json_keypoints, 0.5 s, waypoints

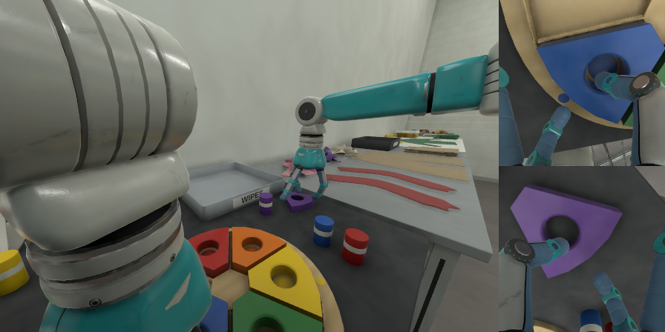R 587 -194 48, 0 -1 -100, -86 -51 1, 37, tips 0 -25 123, 92 0 112, 0 25 123, -92 0 112. L 255 57 41, 2 0 -100, 91 -42 2, 36, tips 0 25 123, 93 0 111, 0 -25 123, -93 0 111. Base. Camera 171 -6 242, 96 -6 -27, -7 -100 0
{"right": {"points": [587.7, -192.8, 168.0, 611.9, -179.2, 47.8, 563.1, -208.2, 48.1], "thumb": [0.0, -25.0, 123.2], "index": [92.2, 0.0, 112.1], "middle": [0.0, 25.2, 122.9], "ring": [-92.1, 0.0, 112.1]}, "left": {"points": [252.7, 57.1, 161.3, 280.6, 44.7, 41.9, 229.6, 68.5, 40.8], "thumb": [0.0, 24.9, 122.8], "index": [93.0, 0.0, 111.4], "middle": [0.0, -24.9, 122.7], "ring": [-93.0, 0.0, 111.4]}, "base": [0.0, 0.0, 0.000]}

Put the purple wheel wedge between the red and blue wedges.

{"right": {"points": [586.7, -192.0, 140.3, 610.8, -177.4, 20.2, 561.7, -206.6, 20.4], "thumb": [0.0, -24.3, 122.8], "index": [96.1, 0.0, 108.1], "middle": [0.0, 24.5, 122.8], "ring": [-96.1, 0.0, 108.2]}, "left": {"points": [256.3, 64.7, 215.3, 283.9, 52.2, 95.8, 233.2, 76.1, 94.7], "thumb": [0.0, 24.5, 122.9], "index": [96.4, 0.0, 108.1], "middle": [0.0, -25.0, 122.6], "ring": [-96.4, 0.0, 108.0]}}
